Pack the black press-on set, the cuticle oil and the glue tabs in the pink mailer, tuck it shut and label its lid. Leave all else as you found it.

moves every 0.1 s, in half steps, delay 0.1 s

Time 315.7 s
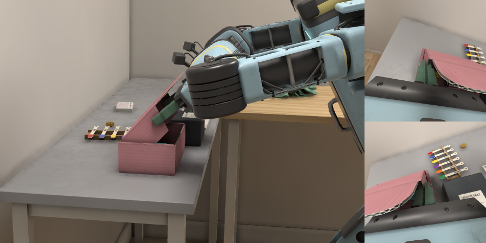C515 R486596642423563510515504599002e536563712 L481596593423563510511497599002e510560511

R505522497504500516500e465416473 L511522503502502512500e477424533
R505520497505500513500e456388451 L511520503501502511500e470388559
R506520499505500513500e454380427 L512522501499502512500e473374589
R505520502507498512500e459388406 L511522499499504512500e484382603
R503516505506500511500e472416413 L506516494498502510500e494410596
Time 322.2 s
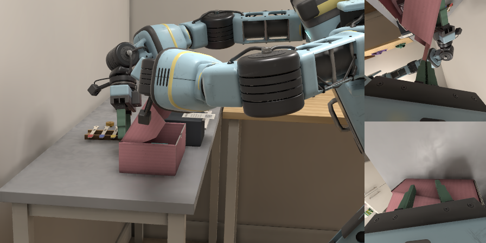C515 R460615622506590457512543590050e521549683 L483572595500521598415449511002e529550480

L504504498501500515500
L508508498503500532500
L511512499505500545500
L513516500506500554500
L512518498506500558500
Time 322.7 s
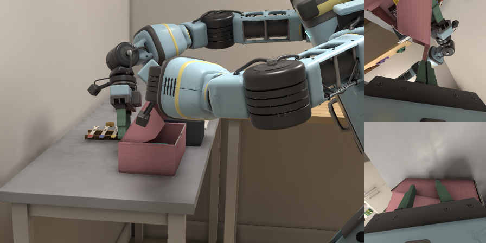C515 R460615622505590457511543590050e521549683 L485574595494516599434425508002e533557478

L510520497507498560500
L506520499507498560500
L504522500507498560500
L503524501507498560500e522552507
L501524502506498558500e521552509
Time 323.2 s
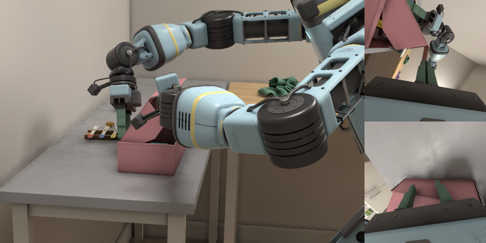C515 R460615622505590457512543590050e521548683 L488579594489503599483401501002e540571478

L498524501506498558500
L494524501506498558500
L492524502506498558500
L490524503506498558500
L488524504505496556500
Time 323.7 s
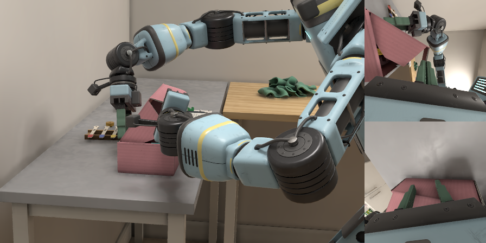C515 R460615622505590457512543590050e521548683 L487585594491490599537407494002e545587484

L487522505506496554500
L488516504504498538500
L492510502
L498498501496498484500
L504490500493498456500
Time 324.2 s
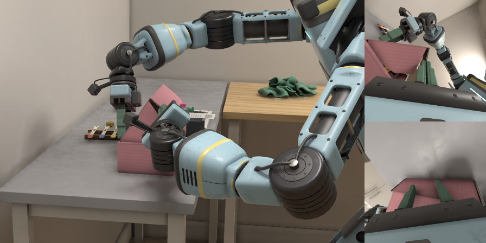C515 R460615622505590457512543590050e521548683 L486587595494485599559419492002e546593489

L507484501491498441500
L507484501492500443500
L503486501495500453500
L502490499496500463500
L500496500
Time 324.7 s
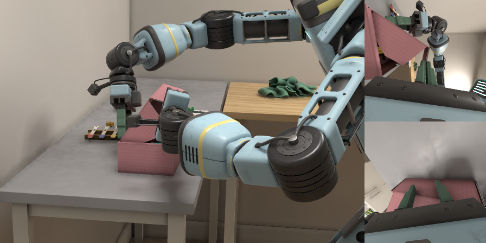C515 R460615622505590457512543590050e521549683 L488583595489495599518402497002e544582481

L498500501498498492500
hold
hold
L500500500500500500500
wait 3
L500500500500500500540
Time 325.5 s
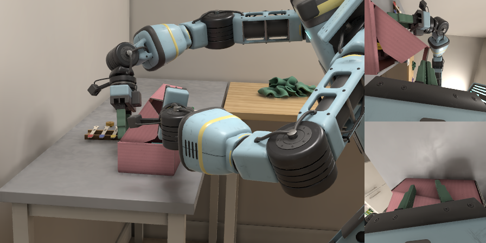C515 R460615622505590457512543590050e521549683 L488583594489496599516401497002e543581481

L500500500500500500540
L500500500500500500540
L500500500500500500536
hold
hold
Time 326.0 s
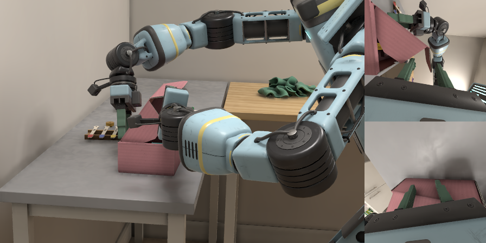C515 R460615622506590457512543590050e521549683 L488583594489496599516401497059e543581481

hold
L500502482497500499500
L499502460496502500500
L490500460488514507500
L475498475476526515500
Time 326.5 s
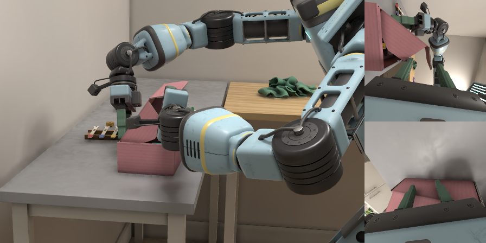C515 R460615621506590457511543590050e521549683 L487583588493500600517402501060e544577478

L464494487468534521500
L463490490463536524500
L472484494463538529500
L482476500465538532500
L495468507467538536500
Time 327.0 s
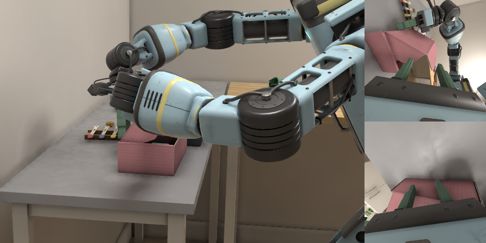C515 R460615621506590457511543590050e521549683 L479580586522533592545413521060e527566487

L504462512470538541500
L511460517473538544500
L514460522473538544500
L517470532472540542500
L516480543471540543500
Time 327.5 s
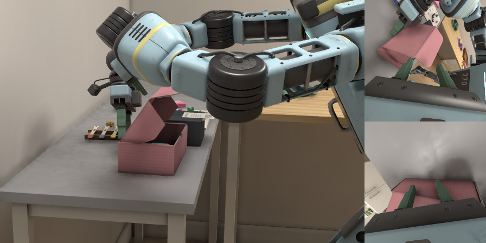C515 R460615621506590457511543590050e521549683 L482570591531566568581444517060e515552499

L513496554470538541500
L510508567468536537500
L508520575467536536500
L508524579469534535500e470456602
L505522565474528527500
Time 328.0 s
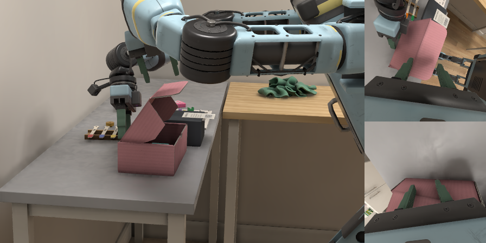C515 R460615622506590457512543590050e521549683 L484572609521591534598479496060e504540523

L504514546482520521500
L501508522492510511500
hold
L500500500500500500500
hold
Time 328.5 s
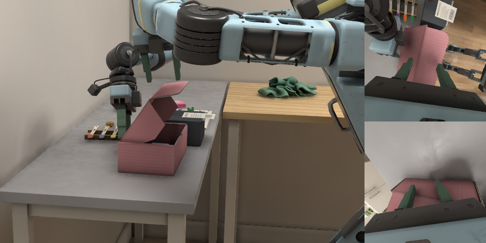C515 R460615621506590457511543590050e521549683 L485574615515596524599488488060e503537532

hold
hold
L505516497500502504500
L510530497502504508500
L512536496501504511500
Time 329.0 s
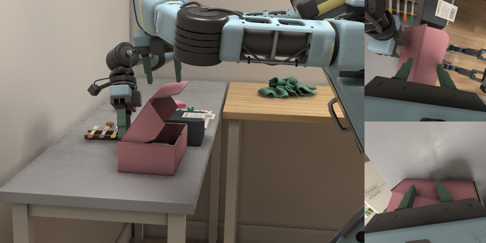C515 R460615622506590457512543590050e521549683 L486577615512596525599491487060e503539530

L512534496502504512500
L512532496503502523500
L512532496505500531500
L511532499505500531500
L506534499504500529500
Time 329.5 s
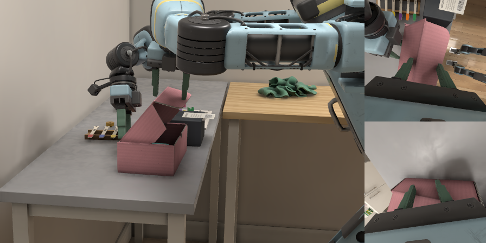C515 R460615622506590457511543590050e521549683 L489585615494596528598510485060e504541525

L500536500504500525500
L496534502503500519500
L489536501501500511500
L483536502499500503500
L479534502498500492500
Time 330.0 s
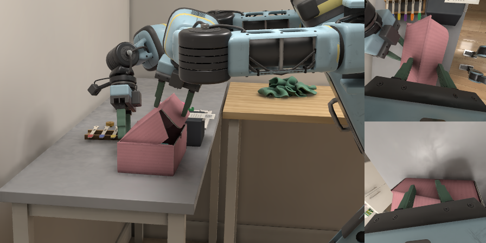C515 R460615622505590457512543590050e521549683 L488595615478593530595527485061e505546522

L477530503498500488500
L483526502
L491526500500500500500
L500526500
L508528498
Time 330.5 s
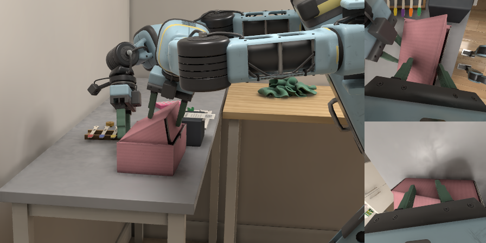C515 R460615622505590457512543590050e521548683 L486601615482594530596523485061e505550523

L513528495497500486500e500506504
L516524496494500472500
L512520498492500464500
L511522499493500461500
L509520500496500466500
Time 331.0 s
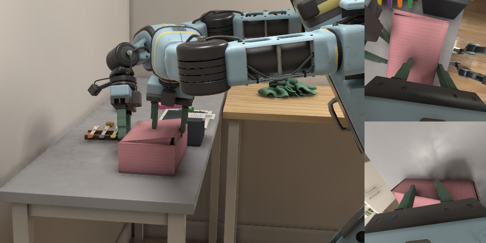C515 R460615622506590457512543590050e521548683 L489606615502597526599502485061e505552525

L507518501498500474500
L504512500499500485500
hold
L504512500
hold
R499496503500500500476 L504508500
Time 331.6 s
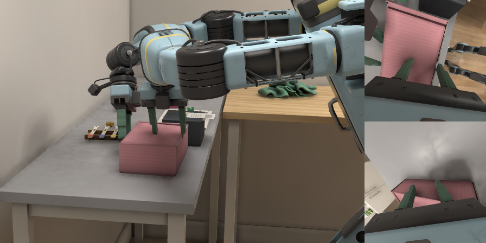C515 R460615621506590457511543590050e521548683 L489607615512596525599492485060e504554527

R495476512 L504488500
R491454525 L503464496
R498442539496504502500 L489446483501490497500
R512442553491508505500 L474448464501480502500
R528452566484516508500 L458458443502468504500
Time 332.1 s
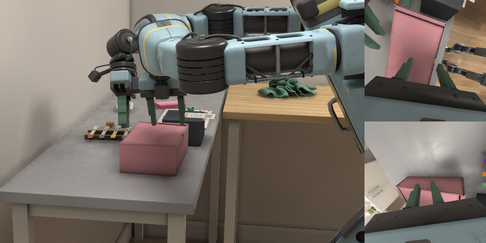C515 R459605628504589455513544589026e522544688 L487600612512596525599490490060e504551526

R543464572478522509500 L446466429504460503500
R554468580473526512500 L439468419505456504500
R557468585471528513500 L440470416503454505500
R558476592470528511500 L452476430502462504500
R555484595468528512500 L467484454502476504500e515486465
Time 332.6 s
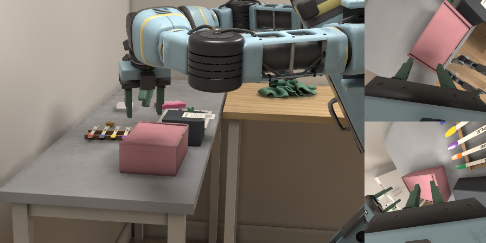C515 R474594652479574436526567569026e548542729 L472590590496595530595494530060e510545506

R551492600465528512500 L482492478501488502500
R549500601464528510500 L494496492
R545508603464528510500
R545512603464528510500
R549512605468528508500
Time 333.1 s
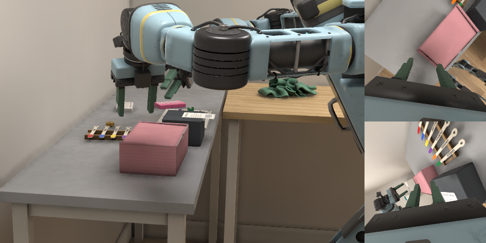C515 R488594679454548425533587536026e582551746 L469589587494595530593495535060e511544504

R551510604472530508500
R554510603477530508500
R560510600480530506500
R559508595485530506500
R557506590487528505500
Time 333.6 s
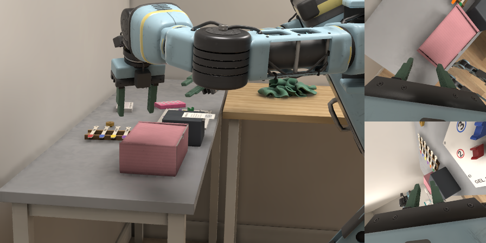C515 R503597706431531434534594509026e608544749 L469589587494595530593495535060e511544504

R546506571490522503500e549476494 Le500498500
R530504548495514503500
R515500524496508502500
hold
hold
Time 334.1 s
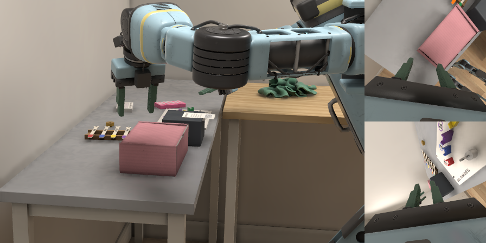C515 R511598718423526442533595500026e615540748 L469589587494595530593495535060e511544504

hold
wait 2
B499503499
B498508498
B497514496
B497518495
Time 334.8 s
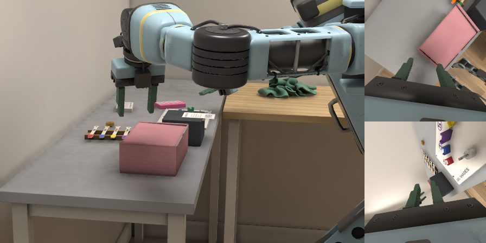C515 R512598716423526442533595499026e617540745 L470589586494595530594495535060e511544501

B496522494
B495526493
R500500500 B494530492
B493533492
B493534491
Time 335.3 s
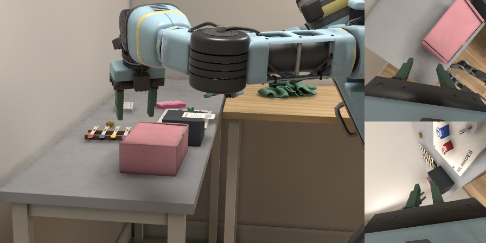C515 R515598704421526444533595499026e621540730 L470589575495595530594495532060e509544489

B493535490
B493537490
B493537490
B493536490
B493535490
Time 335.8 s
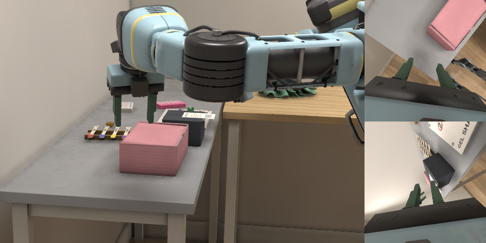C515 R520598688419526447533595498026e627540709 L470589560496595531596495529060e506544473

B493533491
B494530492
B494527493
B495523494
B496519495
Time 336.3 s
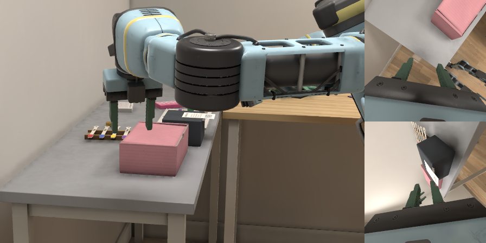C515 R524598673418526450532595497026e632540693 L470589547497595531596495526060e503544460

B497514496
B498510497
hold
hold
hold
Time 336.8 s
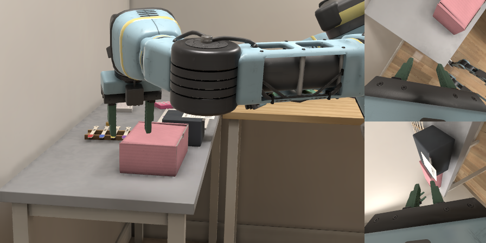C515 R525598668417527451532595496026e633540688 L470589543497595531597495525060e502544456

hold
hold
hold
hold
hold
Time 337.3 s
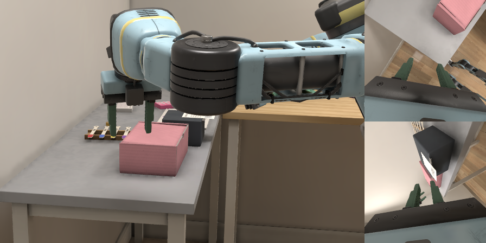C515 R525598669417526451532595496026e633540688 L470589543497595531597495525060e502544456

R496524493
R491546487
R480544482
R472530480
R468518478
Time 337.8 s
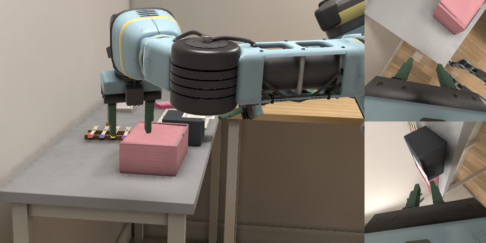C515 R522606665417526451532595496026e627545689 L470589543497595531597495525060e502544456

R470512481
R480506489
hold
hold
hold
R500500500500500500474 L500500500500500500460
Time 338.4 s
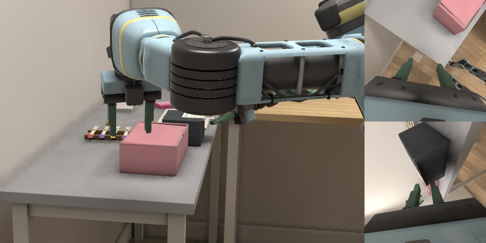C515 R517608663417527451533594496026e623547690 L470589543497595531597495525060e502544456

L500500500500500500460
L500500500500500500460
L500500500500500500460
L500502500500500500468
hold
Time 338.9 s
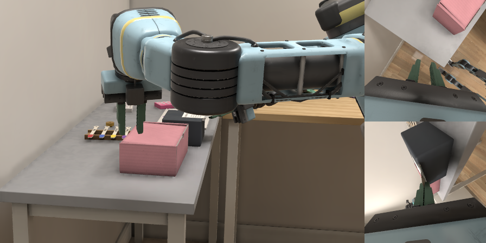C515 R517607663417526451531595496000e623547690 L470589543497595531597495525018e502544456

L498500501
hold
R507504500
R516494499
R525476498 L500500514
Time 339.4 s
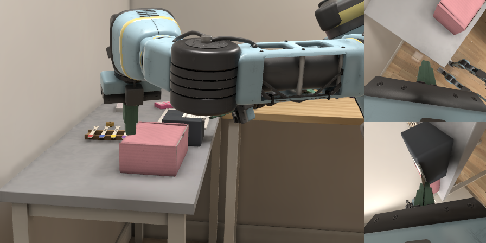C515 R517607663417526451532595496000e623547690 L470589543497595531597495525000e502544456

R526454499 L501500538501498502500
R512444492499502498500 L499504570501496502500
R494442480498504497500 L494510598501496502500
R473452460496506498500 L494510615502494503500
R449468436493508497500 L496508622503494505500
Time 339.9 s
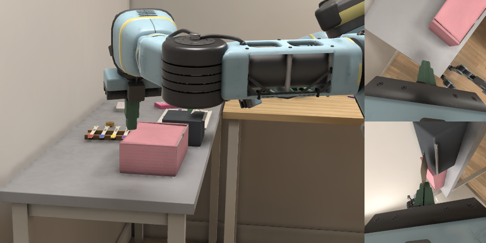C515 R520594659416527453533594495000e631541688 L469590561495595531596496527000e499544469

R441482427494510495500 L495508610503494505500
R449488436496508493500 L495508588
R457492444496504493500 L496504573502496503500
R455492441496502491500 L497504577
R443490427495502486500e429534502 L495506595502496503500
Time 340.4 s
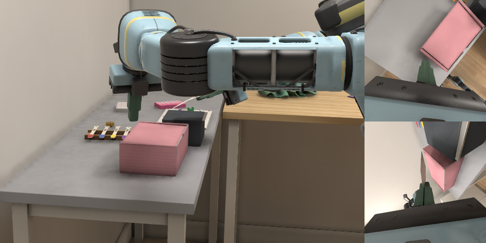C515 R506590642415529456538592488000e621546690 L468592586491594533595498532000e498545494

R436488416498498482500e412536499 L495508610504494502500
R438492412501494480500e402526494 L495508610502494503500
R443490420504492481500e400512488 L496506602503496505500
R456492438503492483500 L498504579503496505500
R470494455502494489500 L498504550
